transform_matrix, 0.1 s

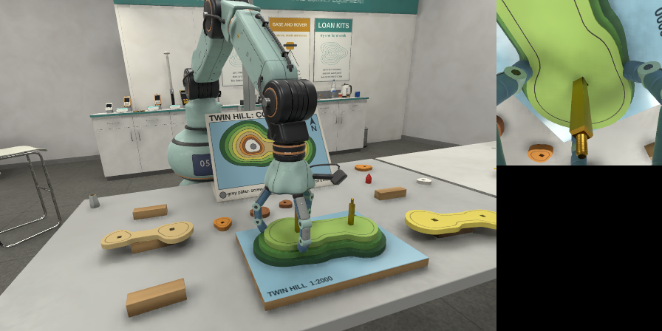R 620 82 858, 1 0 -100, 47 -88 1, 95, tips 0 -58 147, 48 27 147, -46 26 146. Base. Camera 1027 -108 1128, -93 25 -28, 28 96 -5
matrix: 0.880 0.475 0.008 0.620 0.475 -0.880 -0.002 0.082 0.006 0.006 -1.000 0.858; gripper: 0.095; thumb: 0.000 -0.058 0.147; index: 0.048 0.027 0.147; middle: -0.046 0.026 0.146
base: 0.000 0.000 0.000

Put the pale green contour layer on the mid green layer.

matrix: 0.880 0.475 0.011 0.620 0.475 -0.880 0.001 0.082 0.010 0.004 -1.000 0.858; gripper: 0.080; thumb: 0.000 -0.039 0.146; index: 0.021 0.013 0.143; middle: -0.020 0.014 0.141
